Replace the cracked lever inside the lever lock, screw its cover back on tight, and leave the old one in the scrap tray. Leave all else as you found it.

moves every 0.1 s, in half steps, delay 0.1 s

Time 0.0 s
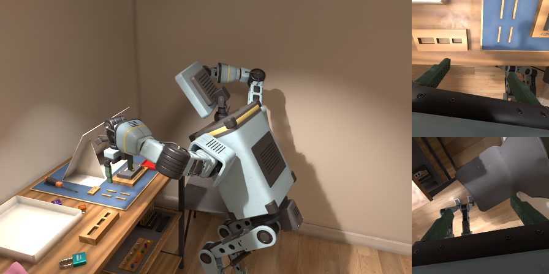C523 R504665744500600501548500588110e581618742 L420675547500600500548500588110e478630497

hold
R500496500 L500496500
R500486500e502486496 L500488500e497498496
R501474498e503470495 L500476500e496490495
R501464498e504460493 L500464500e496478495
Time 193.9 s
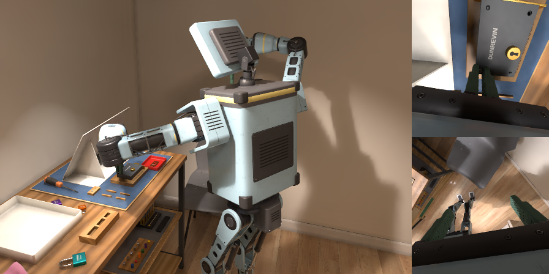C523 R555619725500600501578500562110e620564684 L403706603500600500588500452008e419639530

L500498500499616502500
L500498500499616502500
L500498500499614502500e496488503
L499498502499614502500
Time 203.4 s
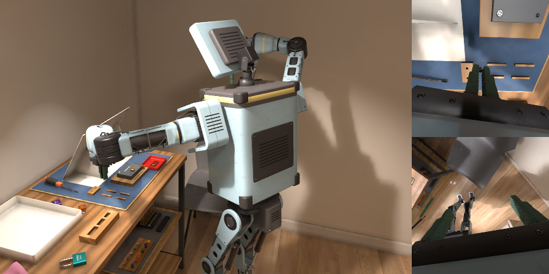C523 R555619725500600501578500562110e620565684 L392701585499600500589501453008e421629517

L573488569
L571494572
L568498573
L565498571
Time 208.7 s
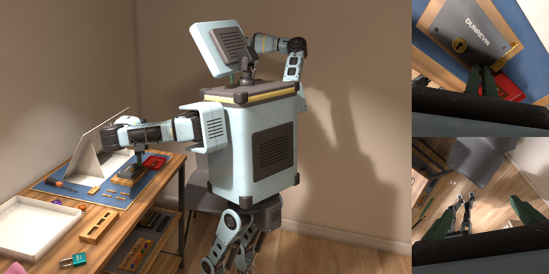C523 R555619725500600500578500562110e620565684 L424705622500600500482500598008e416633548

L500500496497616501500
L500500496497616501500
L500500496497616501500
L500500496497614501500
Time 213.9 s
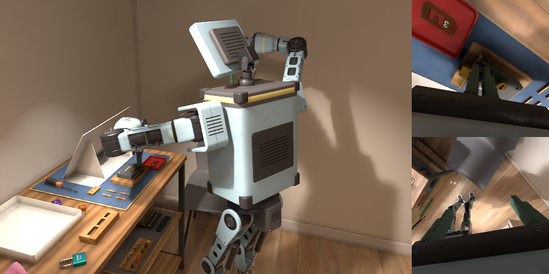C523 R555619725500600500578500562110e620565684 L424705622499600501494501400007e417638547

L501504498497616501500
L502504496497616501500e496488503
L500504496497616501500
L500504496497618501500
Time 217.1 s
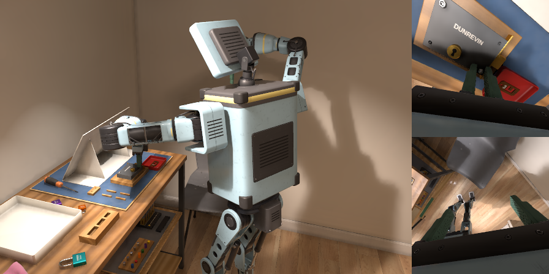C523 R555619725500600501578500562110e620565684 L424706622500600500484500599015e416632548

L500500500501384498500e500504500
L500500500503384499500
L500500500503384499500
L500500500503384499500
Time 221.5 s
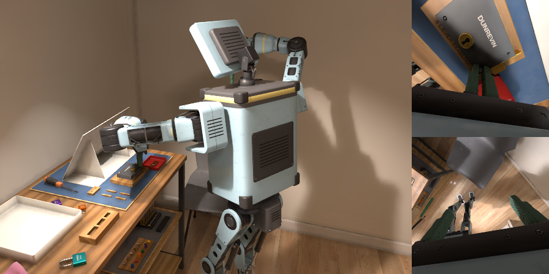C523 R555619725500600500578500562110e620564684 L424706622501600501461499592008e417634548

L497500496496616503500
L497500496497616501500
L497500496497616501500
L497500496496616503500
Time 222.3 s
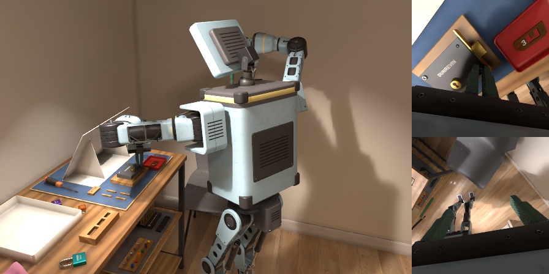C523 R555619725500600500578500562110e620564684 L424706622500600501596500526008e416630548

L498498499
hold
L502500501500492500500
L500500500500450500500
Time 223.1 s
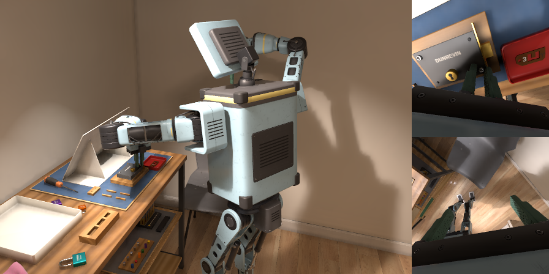C523 R555619725500600501578500562110e620565684 L424705622500600500567500574016e416631548

L500500500503384499500
L500500500503384499500
L500502500501384498500
L501500503501384498500e502502501
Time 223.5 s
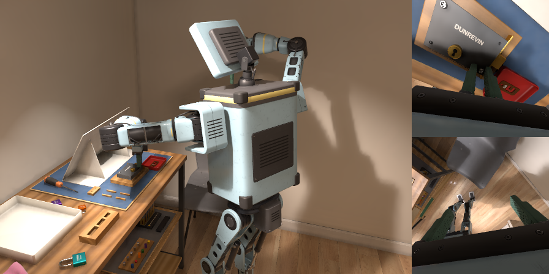C523 R555619725500600501578500562110e620565684 L424705622500600500485500599016e416633548

L502500501503382499500
L500498500503382499500
L501502498501384498500
L500500500500384500500
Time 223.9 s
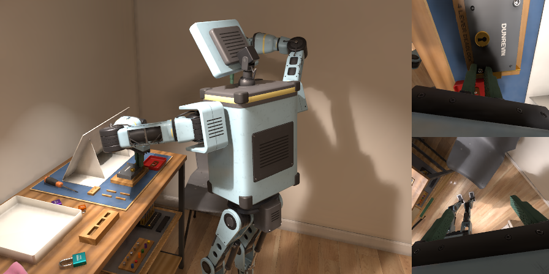C523 R555619725500600500578500562110e620564684 L424705622500600500413500550016e417634547

L499500502501384498500e500502500
L500500500503384499500
L500500500502384501500
L500500500501384498500
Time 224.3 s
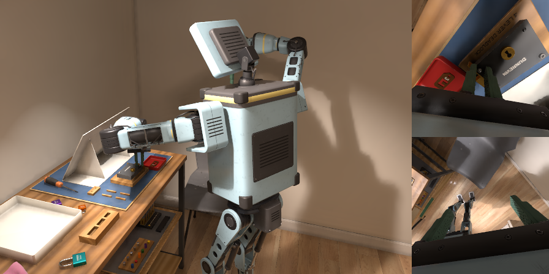C523 R555619725500600500578500562110e620564684 L424705622500600500407500464016e417635547

L500500500501384498500
L500500500503382499500e500504500
L500500500503382499500
L499500502501384498500
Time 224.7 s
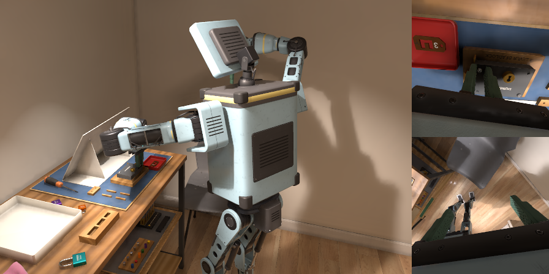C523 R555619725500600500578500562110e620565684 L424706622500600501470501405016e417637547

L500500500501384498500
L500500500501384498500e502506501
L500500500501386498500
L502500501501398498500
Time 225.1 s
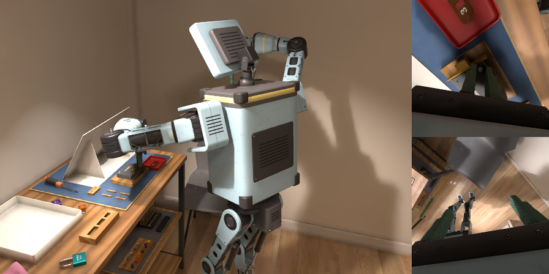C523 R555619725500600501578500562110e620565684 L424705622500600500555500417016e418639547

L502500501500416500500
L500500500500452500500
hold
L500500500500498500500
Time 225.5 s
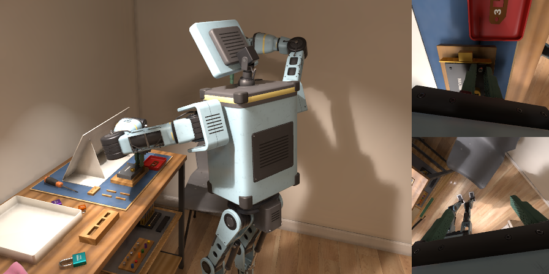C523 R555619725500600500578500562110e620565684 L424705622500600500589500454016e418641547

L500500500
hold
L500500500500500500484
hold
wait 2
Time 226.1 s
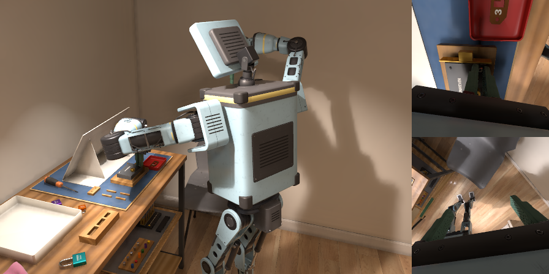C523 R555619725500600501578500562110e620565684 L424705622500600500589500454008e418641547

hold
hold
L500500500500510500500
L500500500500550500500
L500500500499594502500e497486501
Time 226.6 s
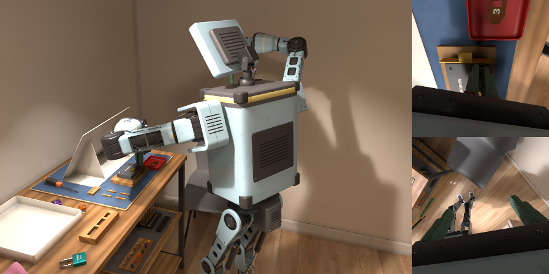C523 R555619725500600501578500562110e620565684 L424705622500600500585500447007e418641547

L500500500499612502500
L501500498499616502500
L501500498497616501500
L501500498497616501500
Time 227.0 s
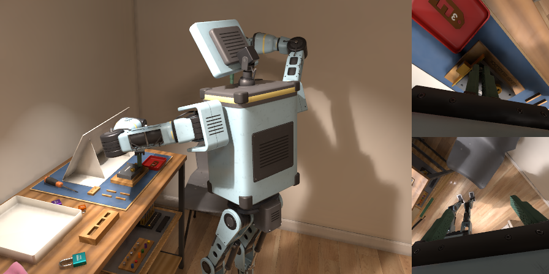C523 R555619725500600500578500562110e620564684 L424705622500600501516501401007e418639547

L501500498499616502500
L499500497499616502500e496488503
L499500497497618501500
L499500497497618501500
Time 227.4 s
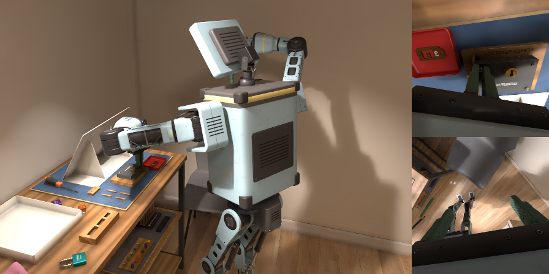C523 R555619725500600500578500562110e620564684 L424705622500600501433500426008e417637547

L499500497497616501500
L499500497497616501500
L499500497499616502500e498488504
L499500497499616502500
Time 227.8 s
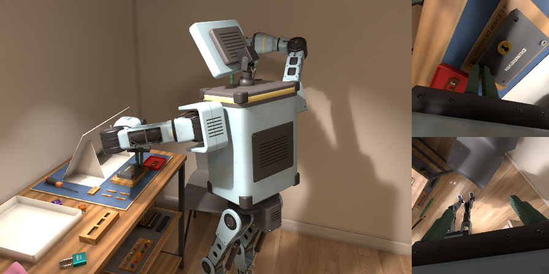C523 R555619725500600501578500562110e620565684 L424705622500600500400500506008e417636548

L499500497496616503500
L499500497496616503500
L497500496497616501500
L497500496497616501500
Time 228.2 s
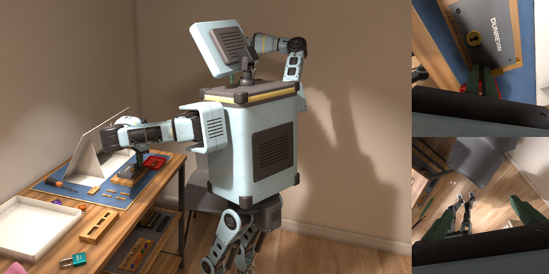C523 R555619725500600500578500562110e620565684 L424706622500600500441500581008e416634548

L497500496497616501500e497488501
L497500496497618501500
L497500496497616501500
L497500496496616503500
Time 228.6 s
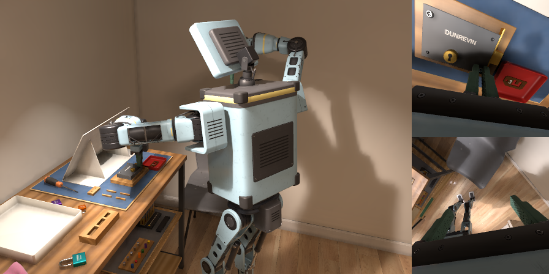C523 R555619725500600500578500562110e620565684 L424706622500600500527500596007e416632548

L497500496498616504500
L497500496497614501500
L497500496497602501500e498488504
L497500496497582501510
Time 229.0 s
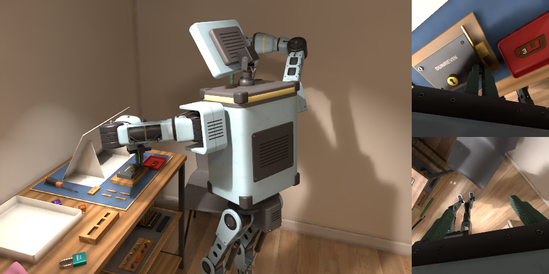C523 R555619725500600500578500562110e620565684 L424706622500600500591499542007e416631548

L497500496499548502508
L497500496499516502500
L500500500
L502500501500492500500
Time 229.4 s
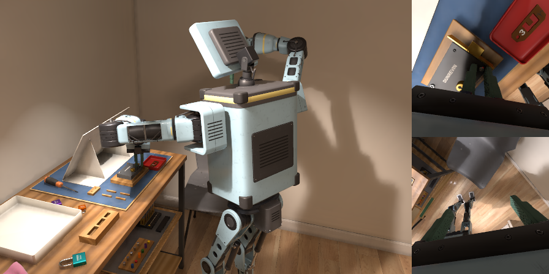C523 R554619725500600501578500562110e620565684 L424706622500600500599500513015e416630548

L500500500500450500500
L500500500500406500500
L500500500503388499500
L499500502503386499500e501502498
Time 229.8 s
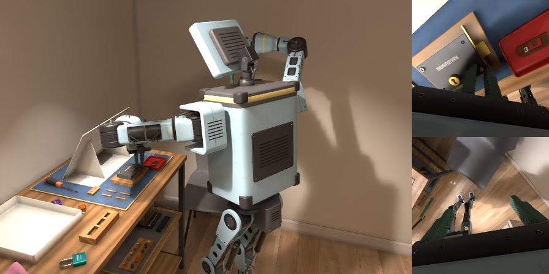C523 R555619725500600501578500562110e620565684 L424706622500600500582500557015e416631549

L500500500501386498500
L502500501501384498500
L500502500503384499500
L500500500502384501500
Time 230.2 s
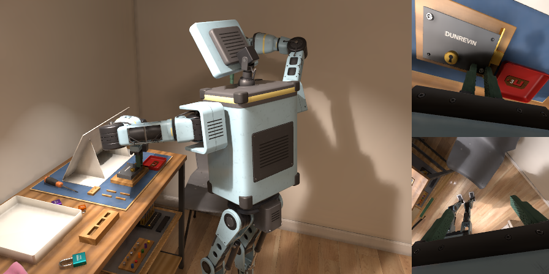C523 R555619725500600500578500562110e620565684 L424706622500600500508500600015e416632548

L500500500503384499500e500502500
L500500500503386499500
L500500500501386498500
L502500501501384498500
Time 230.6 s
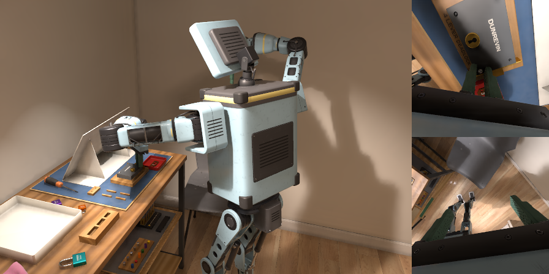C523 R555619725500600501578500562110e620565684 L424706622500600500428500570015e416633548

L500500500503384499500
L500500500503384499500e501504498
L500500500501384498500
L499500502501386498500
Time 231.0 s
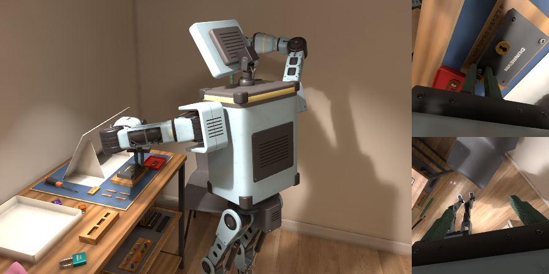C523 R555619725500600501578500562110e620565684 L424706622500600500401500488015e417635547

L500500500502386501500
L500500500502384501500
L500500500501384498500e500502500
L500502500501384498500
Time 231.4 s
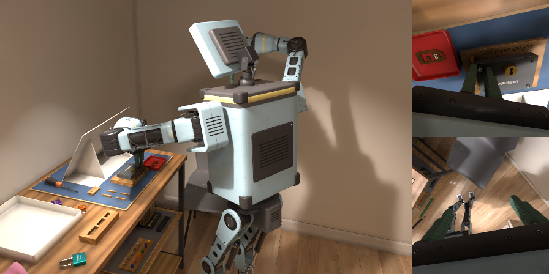C523 R555619725500600501578500562110e620565684 L424706622500600500446500416015e417637547

L499500502503384499500
L502500501503386499500
L500498500501386498500
L500500500501386498500e502504501
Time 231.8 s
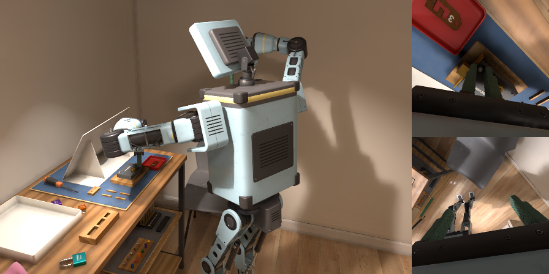C523 R555619725500600501578500562110e620565684 L424706622500600501531501405015e417639547

L500500500501398498500
L500500500500418500500
L500504500500452500500
L500504500
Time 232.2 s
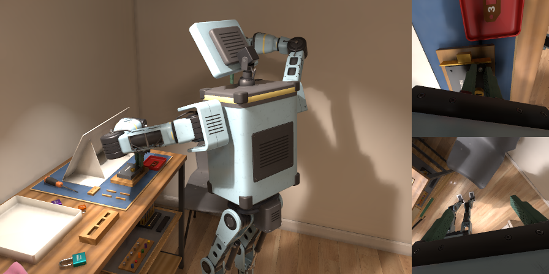C523 R555619725500600500578500562110e620565684 L424706622500600500585500447015e418640547

L500502500500498500500
hold
hold
L500500500500500500484
L500498500
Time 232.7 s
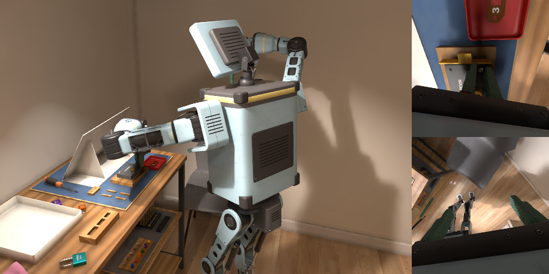C523 R555619725500600501578500562110e620565684 L424706622500600500586500449015e418641547

hold
L500498500500508500500
L500498500500550500500
L500498500500594500500
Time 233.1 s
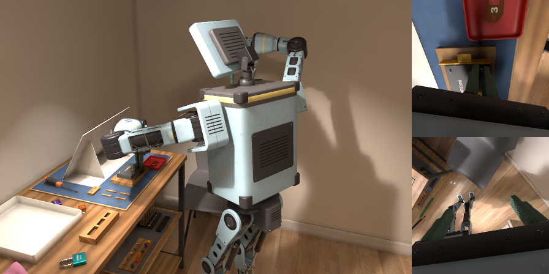C523 R555619725500600501578500562110e620565684 L424706622500600500582500443008e418641547

L500498500499612502500
L500498500499614502500e496486503
L501498498497616501500
L501498498497616501500
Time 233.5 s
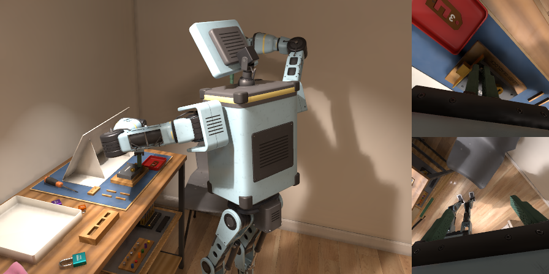C523 R555619725500600501578500562110e620565684 L424706622500600500512500401008e417639547

L501500498499616502500
L501500498499614502500
L499500497497614501500
L499500497497616501500e496486503
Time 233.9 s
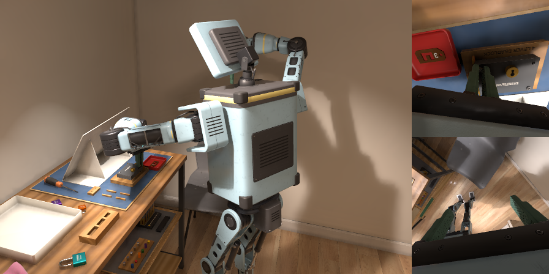C523 R555619725500600501578500562110e620565684 L424706622500600501431500428008e417637547

L499500497497616501500
L499500497498616504500
L499500497498616504500
L497500496497614501500
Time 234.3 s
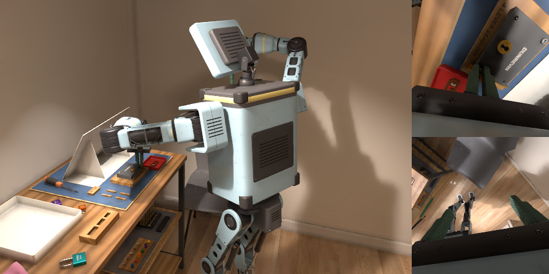C523 R555619725500600500578500562110e620565684 L424706622500600500400500508008e417635548

L497500496497614501500
L497500496497616501500e499488502
L497500496496616503500
L497500496498616504500
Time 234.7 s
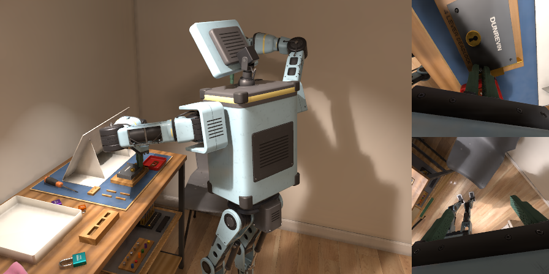C523 R555619725500600501578500562110e620565684 L425706622500600500443500582008e416634548

L497500496499616502500
L497500496497616501500
L496500498496616503500
L496500498498614504500e498488504
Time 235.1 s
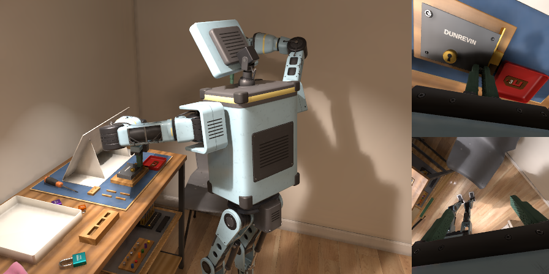C523 R555619725500600500578500562110e620565684 L425706622500600500528500596008e416633548

L496500498499614502500
L496500498497614501500
L496500498497602501500
L496500498499582502500
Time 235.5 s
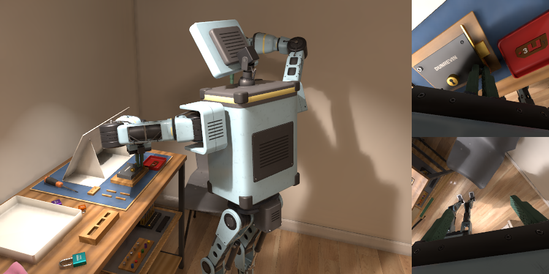C523 R555619725500600501578500562110e620565684 L424706622501600500591499541008e416631549

L496500498499548502500
hold
hold
hold
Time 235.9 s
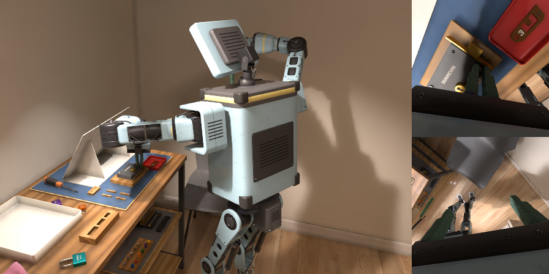C523 R555619725500600501578500562110e620565684 L424706622500600500599500512008e416630549

L498500499499498502510
L498500499499498502508
L498500499
L500500500500500500500
L500500500500476500500
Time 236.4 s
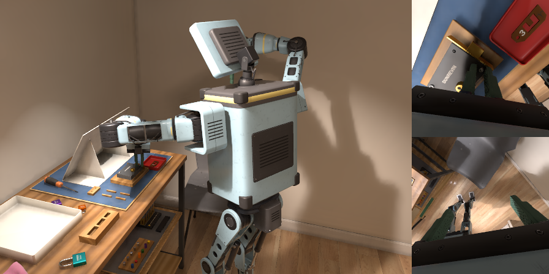C523 R555619725500600501578500562110e620565684 L424706622500600500599500513016e416630549

L500500500502432501500e500498500
L500500500503402499500
L500500500503394499500
L500502500501394498500
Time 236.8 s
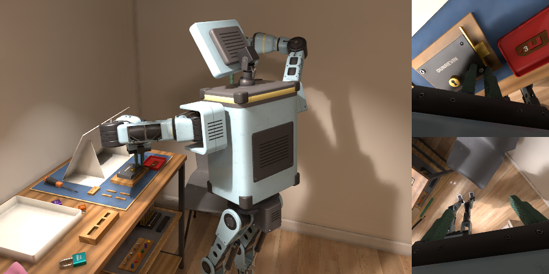C523 R555619725500600501578500562110e620564684 L424706622500600500584500554016e416630549

L500500500501394498500
L500500500501394498500e500502500
L500500500502394501500
L502500501502394501500
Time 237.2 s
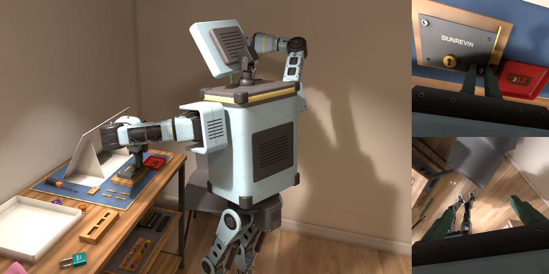C523 R555619725500600501578500562110e620564684 L424706622500600500518500598016e416632548

L500500500503394499500
L500500500503398499500
L500500500501408498500e500502500
L500500500501434498500
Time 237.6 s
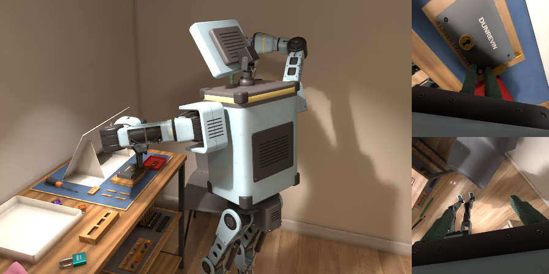C523 R555619725500600501578500562110e620565684 L424706622500600500442500582016e417634548

L500500500500470500500
hold
hold
L500500500500502500484
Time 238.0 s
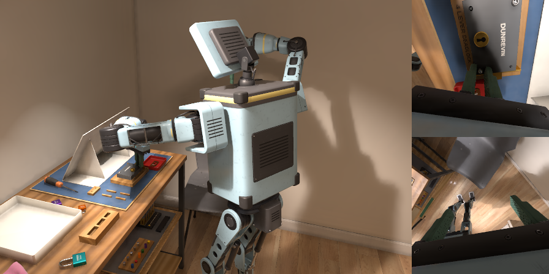C523 R555619725500600501578500562110e620565684 L424706622500600500420500561016e417634548

hold
hold
hold
L500500500500524500500
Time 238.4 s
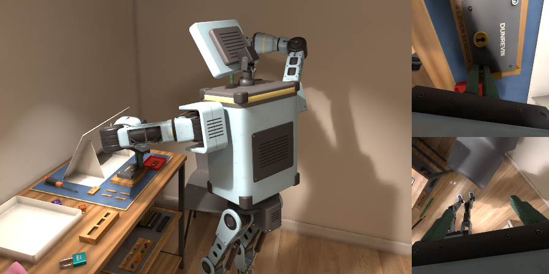C523 R555619725500600501578500562110e620565684 L424706622500600500421500561008e417634548

L500500500500568500500
L500500500499596502500
L500500500499604502500
L500500500497608501500
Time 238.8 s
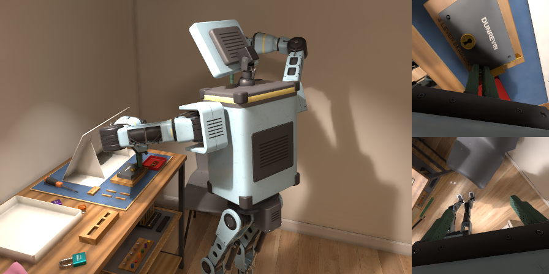C523 R555619725500600500578500562110e620565684 L424706622500600500454500589008e416633548

L501500498497608501500e498488504
L501500498497606501500
L499500497497606501500
L499500497497606501500
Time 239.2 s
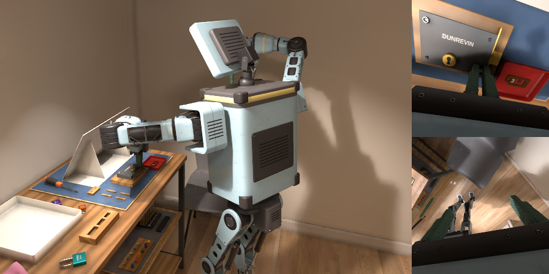C523 R555619725500600500578500562110e620565684 L424706622499600500534500594008e416632549

L499500497497606501500
L500500496497602501500
L498500495497592501500
L498500495497564501500
